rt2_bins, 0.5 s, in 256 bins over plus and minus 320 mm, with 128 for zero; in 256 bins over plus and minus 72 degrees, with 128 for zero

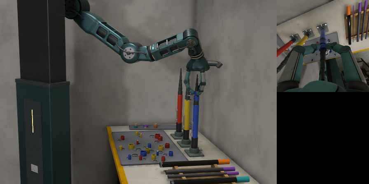R 310 -515 288, 0 0 -100, -100 4 0, 17, tips 0 -16 152, 14 8 151, -15 9 151. Base. Camera -1062 -1232 548, 79 59 -17, 61 -80 1

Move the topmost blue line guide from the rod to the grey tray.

0 128 128 140 128 128 128 252 128 128 128 128 128 128 128 128 128 128 128 128
